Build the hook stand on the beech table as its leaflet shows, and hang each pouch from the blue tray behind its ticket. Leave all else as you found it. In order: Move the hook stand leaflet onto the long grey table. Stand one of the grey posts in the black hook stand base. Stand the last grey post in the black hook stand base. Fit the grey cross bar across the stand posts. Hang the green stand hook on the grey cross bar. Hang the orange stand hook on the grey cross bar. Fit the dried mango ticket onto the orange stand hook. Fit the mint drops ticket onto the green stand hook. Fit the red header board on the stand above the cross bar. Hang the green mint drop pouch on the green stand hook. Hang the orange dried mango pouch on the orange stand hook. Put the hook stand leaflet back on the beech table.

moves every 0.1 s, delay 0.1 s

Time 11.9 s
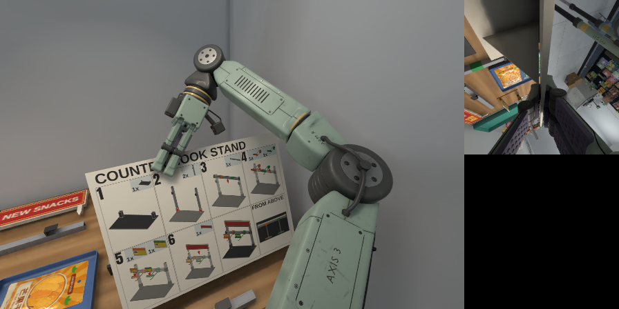C532 R464563339461568438539451422003e545553315 E492532

R490480497e489496505
R481470502500500501500e478496512
R473465509500500503500e467498517
R462462512500500505500e456496520
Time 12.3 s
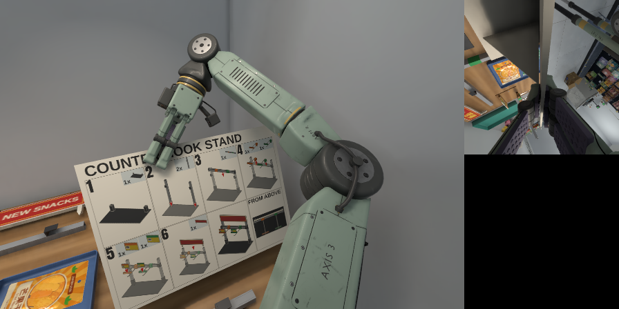C532 R461556339461568438539451422003e540552317 E492532

R455464510500500505500e451497518
R448467505500500506500e449496516
R445471499500500506500
R443475491500500505500e454497507
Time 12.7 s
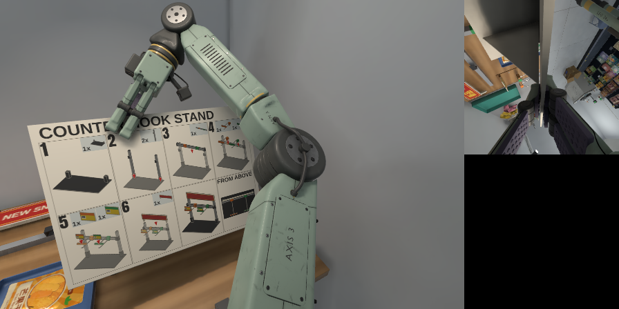C532 R443541343457565438543454422003e521550325 E492532

R443479485500501504500e459496504
R444483479499501503500e463498502
R447486474499500503500e466501502
R448489469e467500500
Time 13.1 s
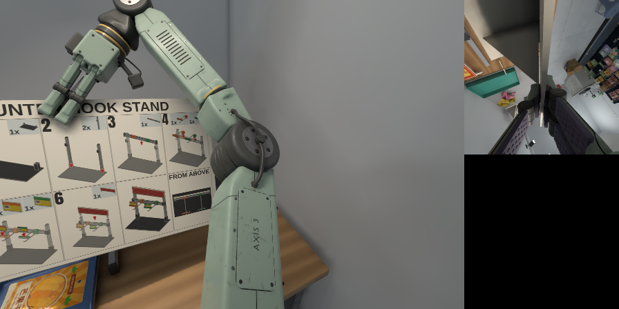C532 R420532338452562438545457422003e503548327 E492532

R449492467500500501500e472496497
R455494468e472499497
R463495472e473503498
R472497477
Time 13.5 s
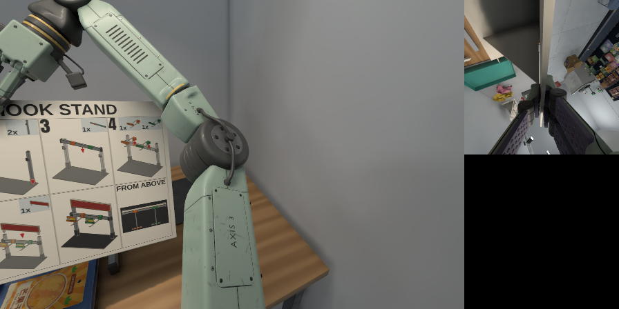C532 R399529325451561438546457422003e490548327 E492532

R481499484
R491499492
hold
hold
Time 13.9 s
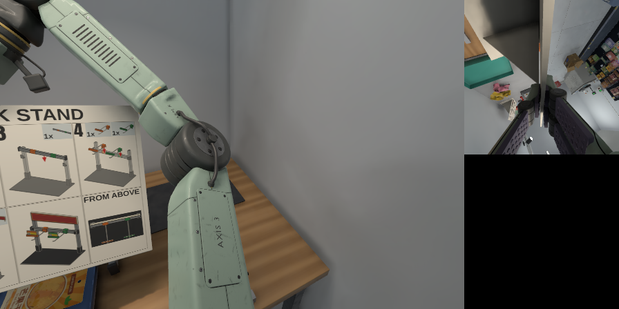C532 R391528318451561438546457422003e484549326 E492532

hold
hold
B499503500
B499507500
B499512500
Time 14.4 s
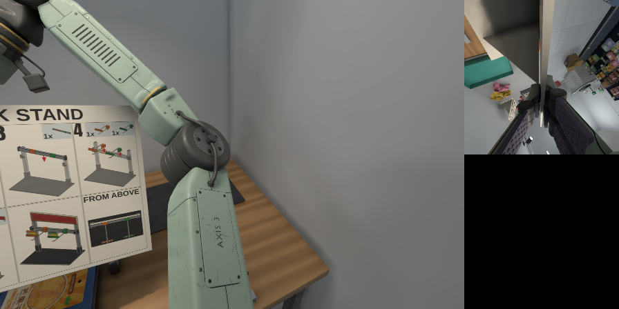C532 R391528318451561438546457422003e484548326 E492532

R499500499 B499516500
B498520500
B497525500
B497529500
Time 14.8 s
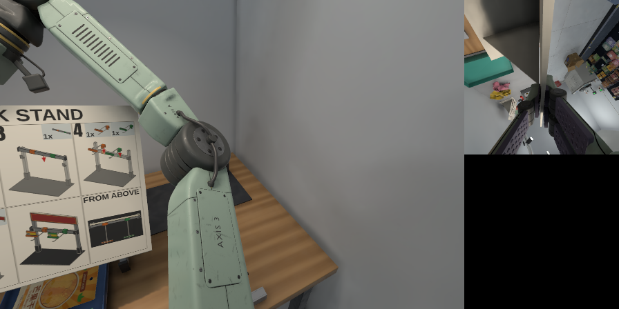C532 R391528318451561438546457422003e485549326 E492532

B497532500
B496536500
B496539499
B496541499
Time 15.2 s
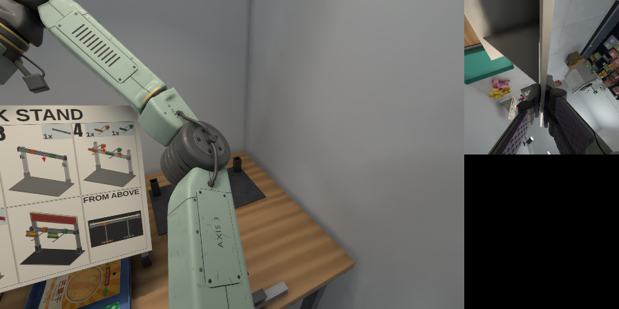C532 R391528318451561438546457422003e484549326 E492532

B496543500
B495544500
B495545500
B495545500
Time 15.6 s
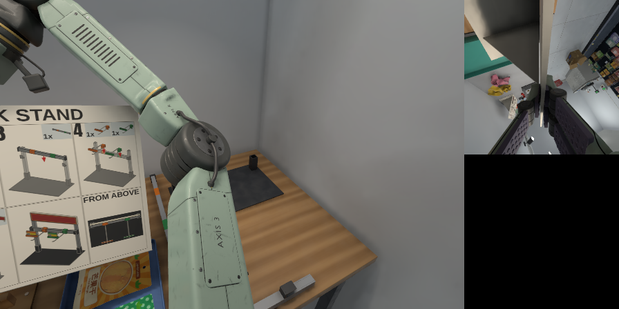C532 R391528318451561438546457422003e484549326 E492532

B496545500
B496545499
B496543499
B495543500
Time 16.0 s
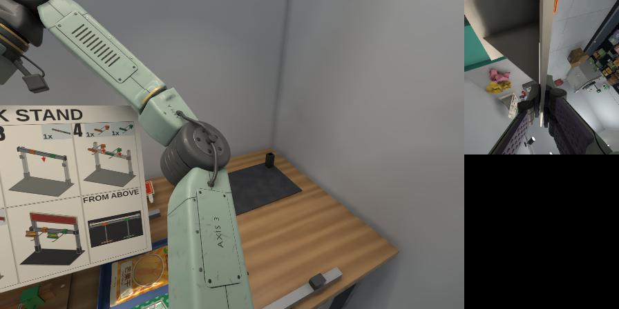C532 R391528317451561438546457422003e486549327 E492532

B496540500
B496537500
B497533500
B497531500
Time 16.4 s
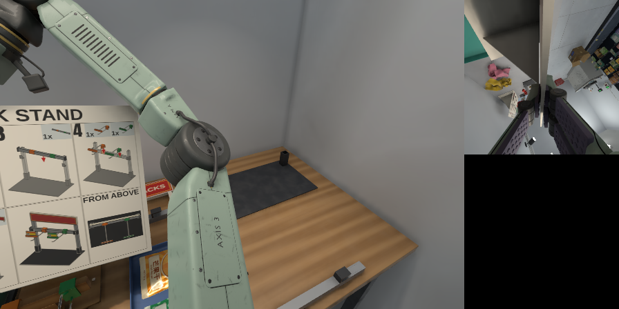C532 R391528317451561438546457422003e486548327 E492532

B497527500
B497522500
B498518500
B499513500
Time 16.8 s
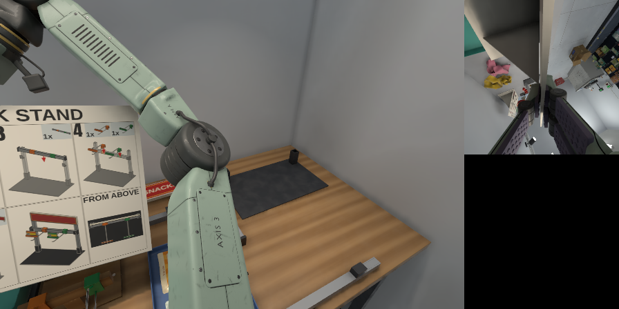C532 R391528317451561438546457422003e485549326 E492532

B499509500
hold
hold
hold
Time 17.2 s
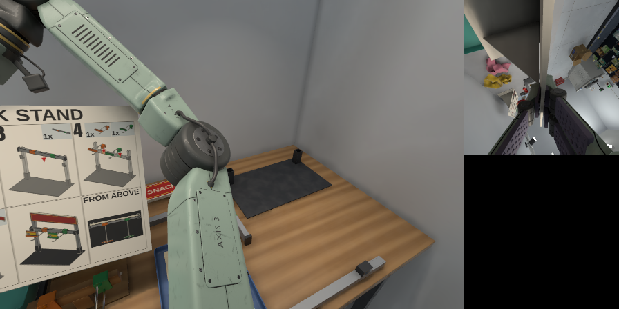C532 R391528317451561438546457422003e484549326 E492532

hold
hold
hold
hold
R493499493
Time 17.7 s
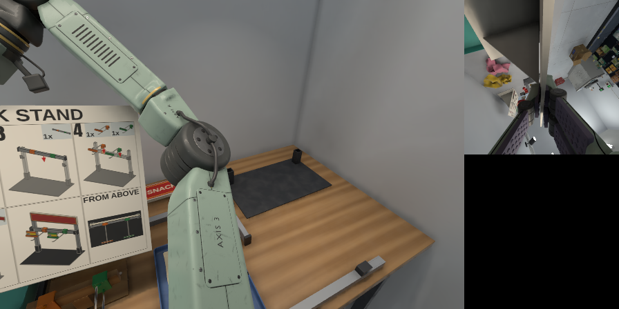C532 R391528318451561438546457422003e484549326 E492532

R484499485
R474499476500500499500
R468500471
R463500463500500498500e469501492
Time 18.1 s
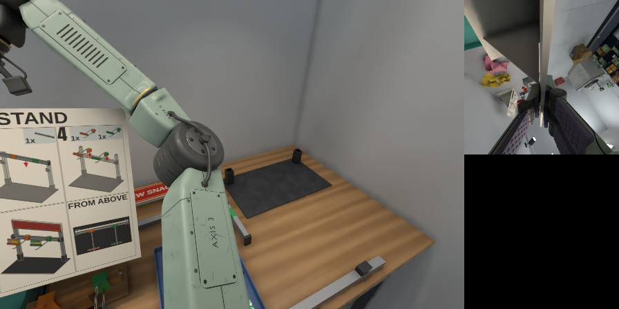C532 R385528312451561438546457422003e480548325 E492532

R461501459500500498500e467500490
R460502456500500498500e468496487
R461503457500500497500e470495484
R462504455500500497500
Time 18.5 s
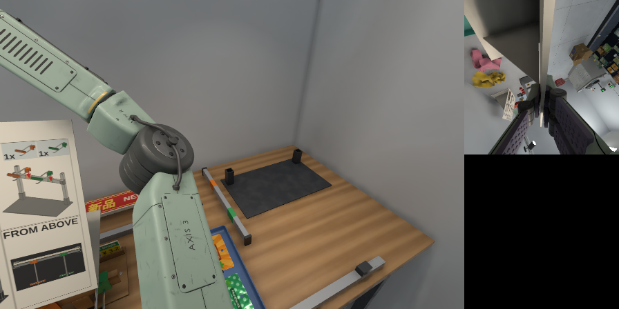C532 R369529296452562438545456422003e467548321 E492532

R462505455500501497500e464500481
R463507455500501497500
R464508454499500496500
R466510455499500496500
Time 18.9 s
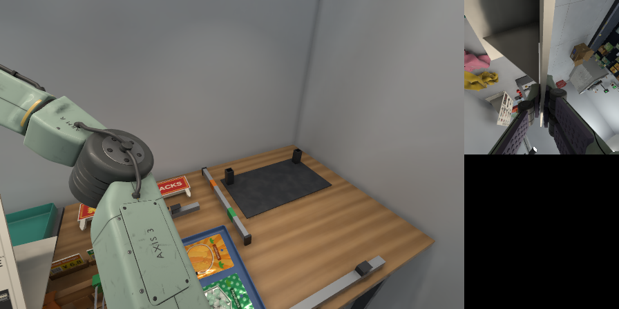C532 R351532275455564438543454422003e449547311 E492532

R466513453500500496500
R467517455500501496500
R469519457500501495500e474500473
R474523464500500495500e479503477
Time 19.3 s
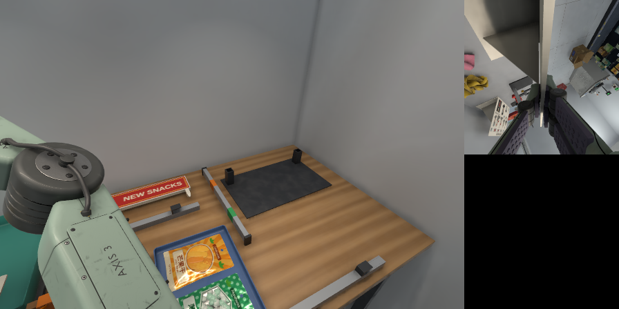C532 R339537258458566438540452422003e439547302 E492532

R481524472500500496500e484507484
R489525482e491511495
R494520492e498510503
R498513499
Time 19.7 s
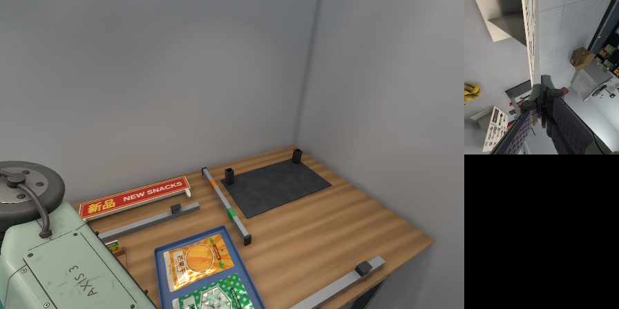C532 R330546245462568438538450422000e431549295 E492532

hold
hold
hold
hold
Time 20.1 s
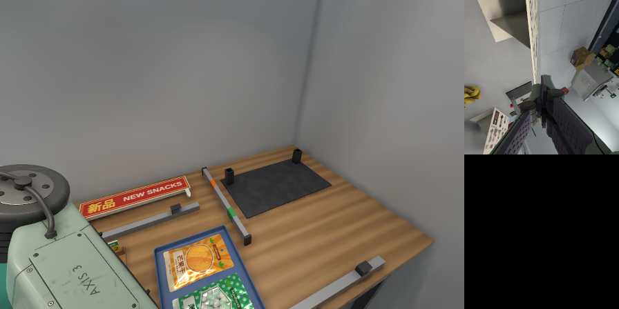C532 R330550245462568438538450422000e432551297 E492532

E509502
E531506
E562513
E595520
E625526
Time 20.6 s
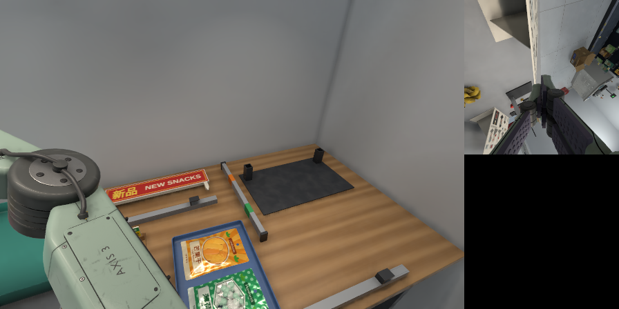C534 R337549278450568446522450416000e447550309 E504535

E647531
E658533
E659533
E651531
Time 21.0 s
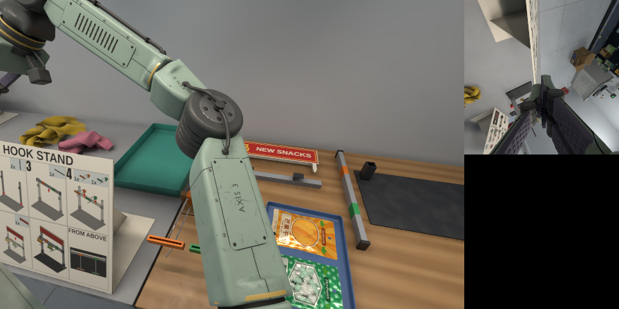C540 R388546357430568480475450417000e498547326 E535541

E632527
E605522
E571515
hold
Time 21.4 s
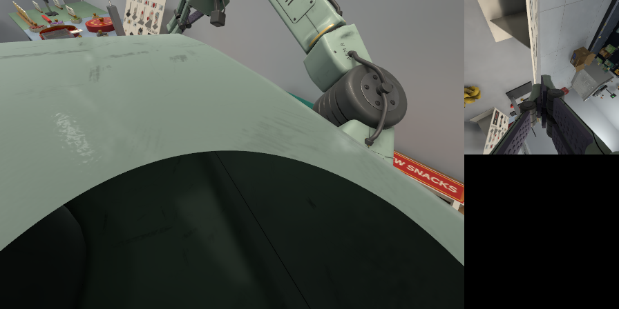C547 R471544398430568520435450442000e549545314 E566548

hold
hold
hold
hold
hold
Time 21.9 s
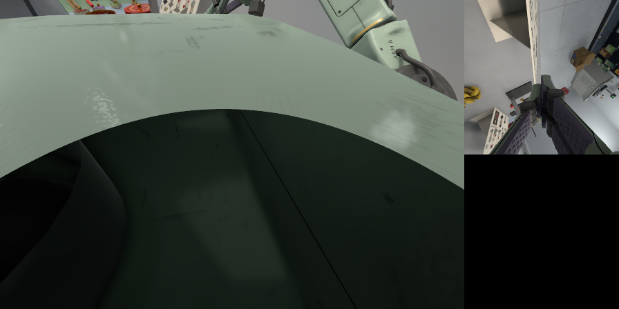C548 R486543400432568526430450448000e557544310 E572549

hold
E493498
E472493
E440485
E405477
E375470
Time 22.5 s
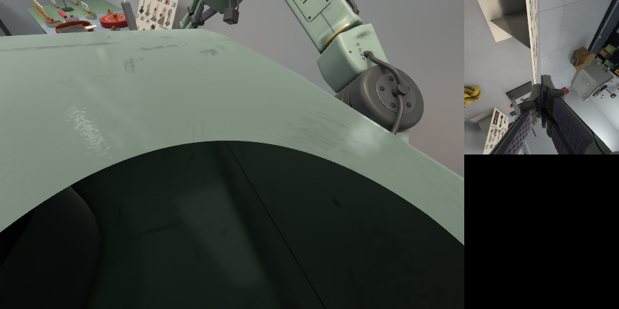C546 R464544396429568517438450440000e545545316 E564547

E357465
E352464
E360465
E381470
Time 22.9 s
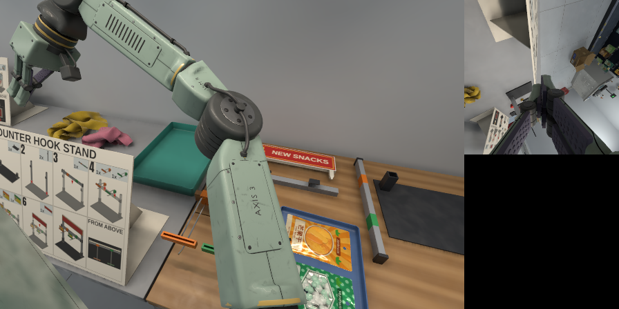C538 R378547347431568475481450415000e490548325 E530539

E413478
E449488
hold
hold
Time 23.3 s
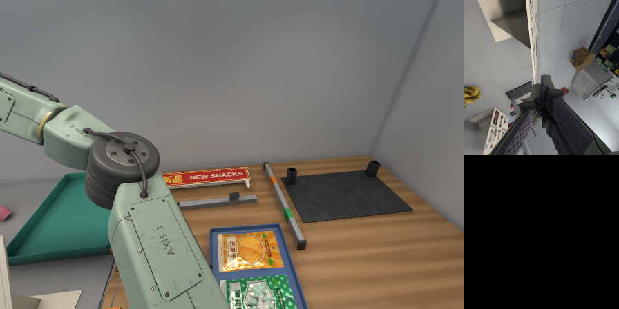C533 R343549295445568452513450414000e456550314 E510533

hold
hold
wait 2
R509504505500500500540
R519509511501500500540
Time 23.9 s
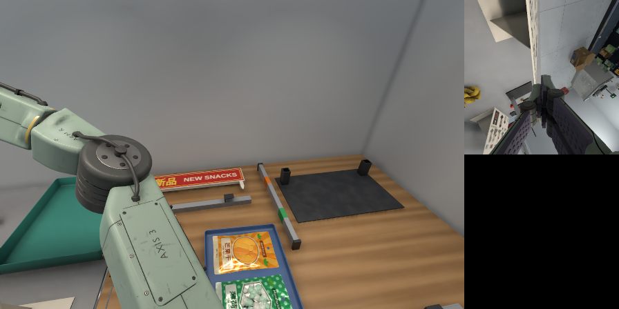C533 R342549292446568451514450415000e454550313 E509533

R532515520502501499540
R540518524504501498540
R547521528504500498540e547510524
R551523530504499499540e551512523
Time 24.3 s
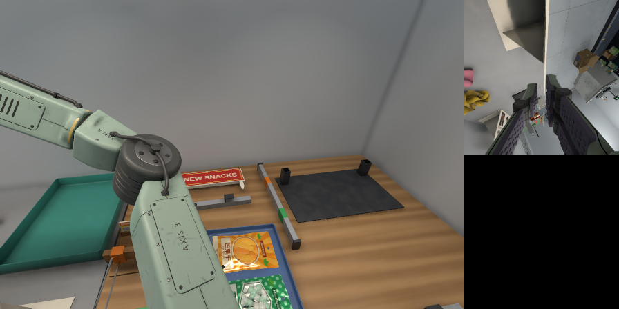C533 R353555299446570454513453413017e466554322 E509533

R551524531503499499535e550515519
R552523532504500498500
R553524532504500497500
R552522530504499498500
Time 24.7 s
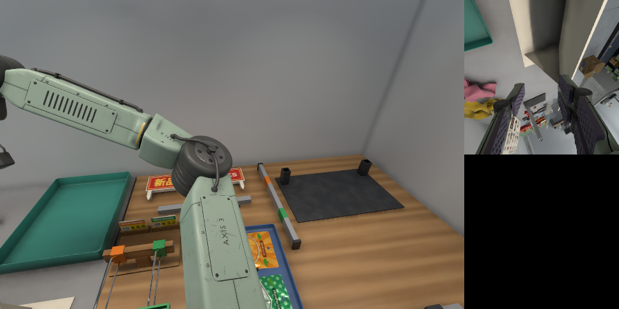C533 R375564312446573458512458410052e488560330 E509533

R552524531504499498500e547514505
R552523532504499497500
R553523532505499496500
R552522531506499496500
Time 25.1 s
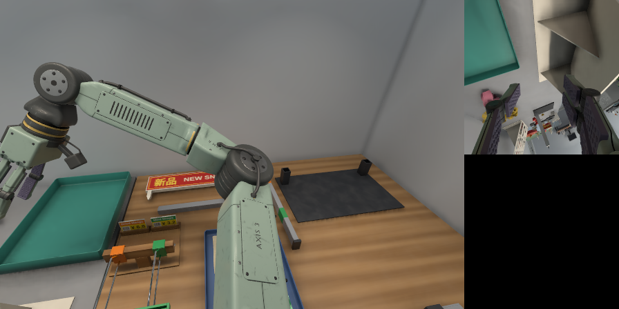C533 R396574325448577463511463408060e507567333 E509533

R553523532507500496500e541511495
R553523532507500496500e539507493
R552523531507499496500e538508491
R552523531507499495500e535509490
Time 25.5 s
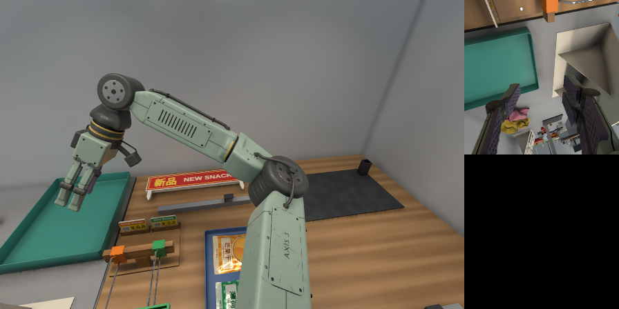C533 R420584339452583471510472404060e529573330 E509533

R552522530507499495500e532507489
R553522532507498496500e533509487
R553522532506498497500
R551522531506498497500
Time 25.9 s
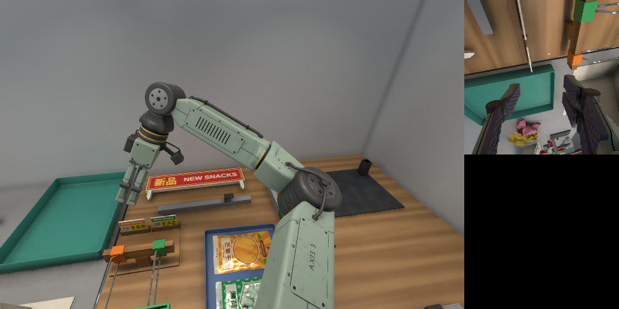C533 R440592351457587478511480403060e539576326 E509533

R552523530506497497500
R553523530506497497500e526509486
R553523531507497497500
R551521530507497497500
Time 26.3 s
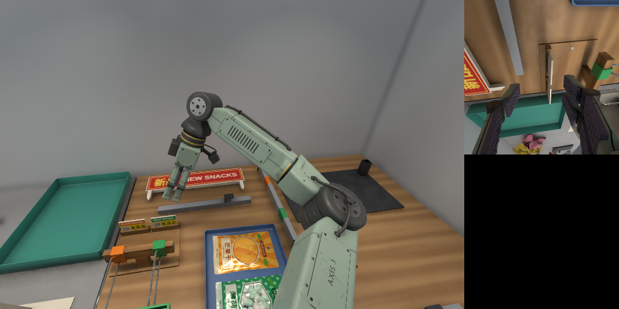C533 R464603365461591484514489402060e552583319 E509533

R547520527507498497500
R541518524507499496500e514505489
R531514519505499497500e511501491
R521509512504499498500
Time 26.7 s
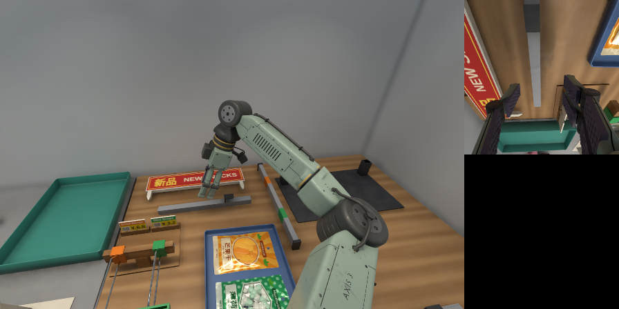C533 R481611375464593491517497401060e557586315 E509533

R511506506502500498500
hold
hold
hold
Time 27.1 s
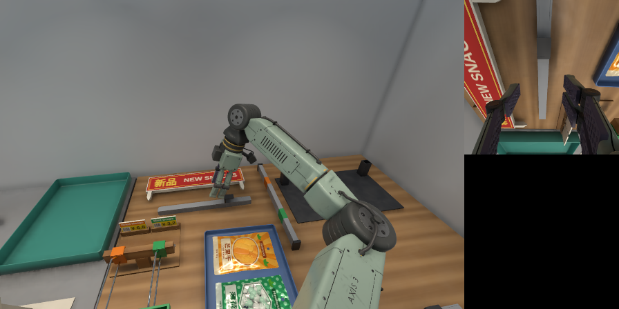C533 R487614378466594494517500402060e559586314 E509533

hold
R497508499
R494516498
R492523497
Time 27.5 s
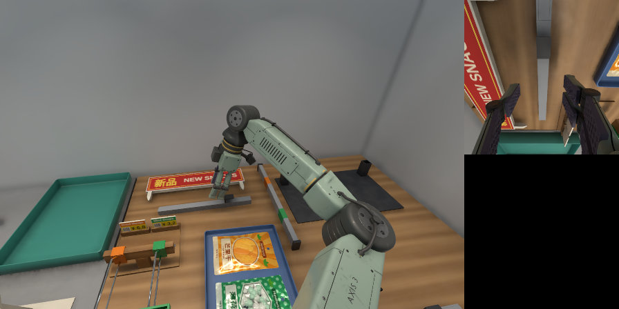C533 R486616378467594494517500401060e559587314 E509533

R492525497500500501500
R492523498
R493520499e500509499
R494517499
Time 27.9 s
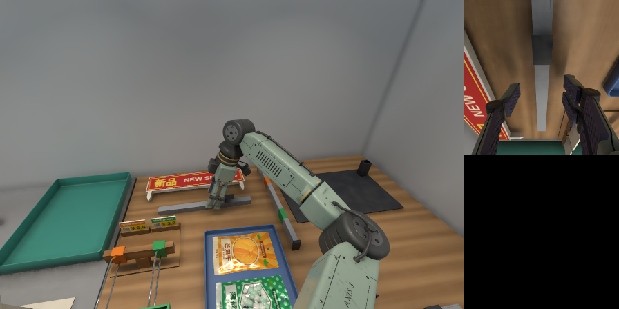C533 R483625377466594494517500401060e559593313 E509533

R495514499
R497509499
hold
hold
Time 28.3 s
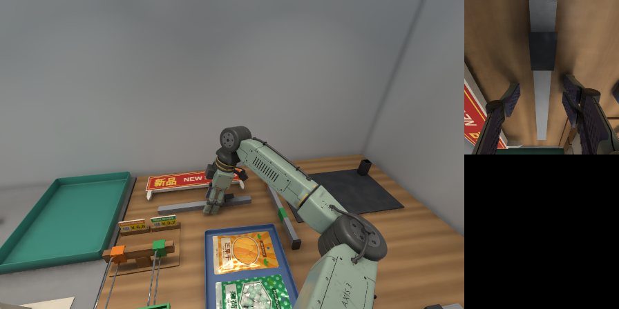C533 R481629377466594494517500401061e558595313 E509533

hold
R500500500500500500460
R500500500500500500460
R500500500500500500460
R500500500500500500460
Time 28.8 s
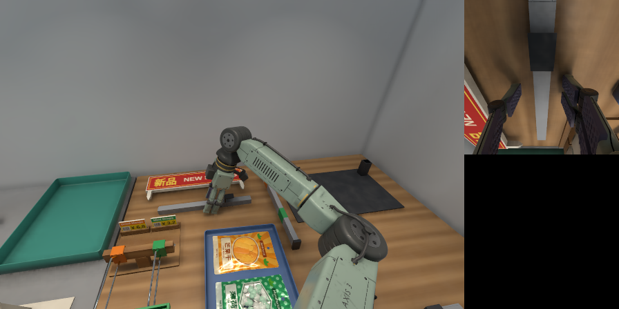C533 R481629377466594494517500401054e558595313 E509533

R500500500500500500463
hold
hold
hold
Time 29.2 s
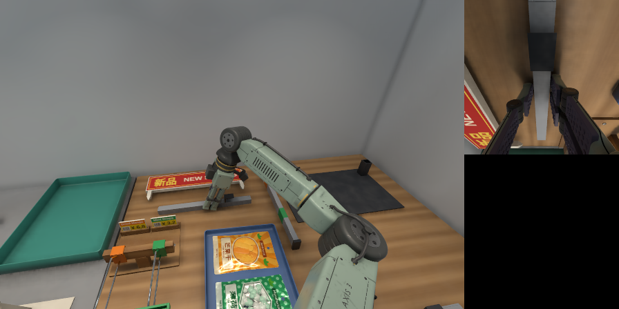C533 R481629377466594494517500401020e558595313 E509533

hold
hold
hold
hold
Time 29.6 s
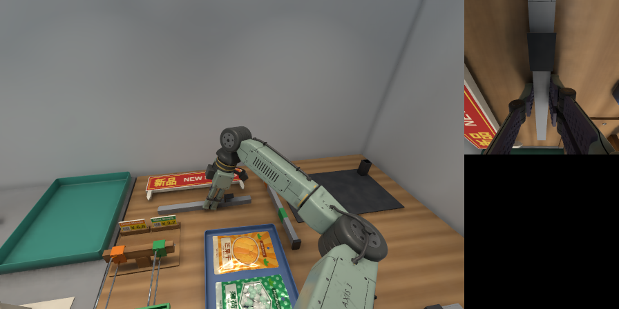C533 R481629377466594494517500401020e559595313 E509533

R500489500
R501478501
R505472503504497498500
R512473505508494497500e505482498
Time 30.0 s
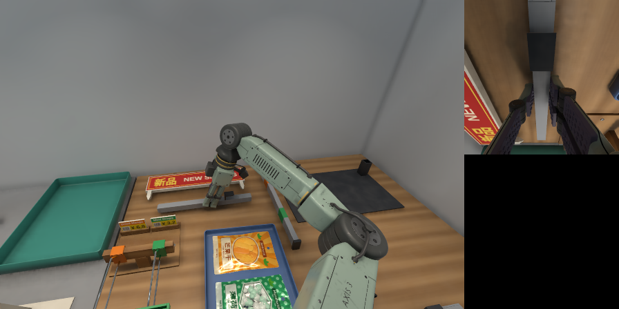C533 R481624377466594494517500402020e558591314 E509533

R520472509514490495500e511480493
R525471512519486494500e516480488
R527472513522483492500
R528472513524483490500
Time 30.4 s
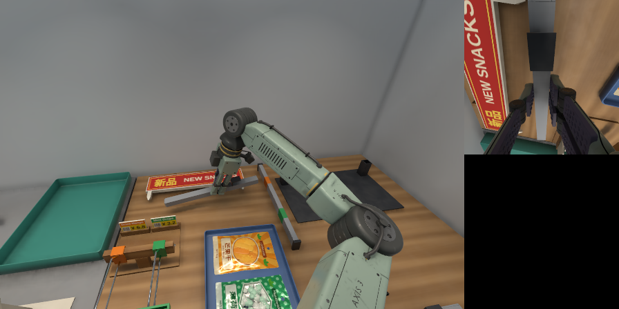C533 R488614380472596508531516406020e562585312 E509533

R529472513523483489500
R531470513523482488500
R532470514522481488500e520489477
R532470514522482487500
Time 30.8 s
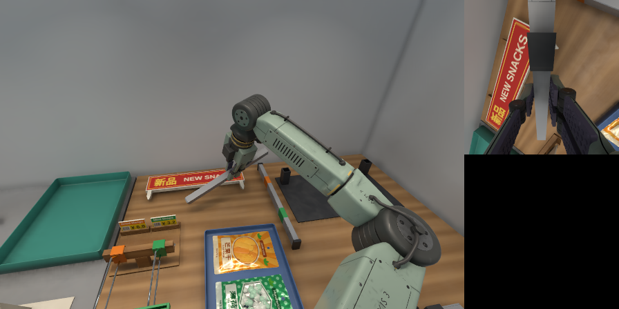C533 R502601386483591537561539431020e572578302 E509533

R532471513521483487500
R534472513521482486500
R535472513521482486500
R535474513521483486500
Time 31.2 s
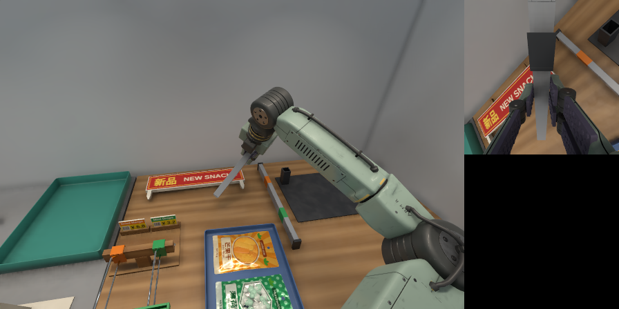C533 R514590392487581557581542459020e577577295 E509533

R536475513522484486500e517509471
R538476513522484485500
R539479512523485484500
R539483511523487484500
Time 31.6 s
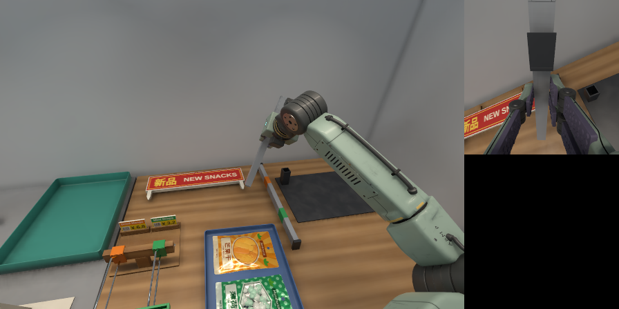C533 R529580397486563576595531492020e584581284 E509533

R537486510522490484500
R531489508518493486500
R526493506514495489500
R520496504509497493500
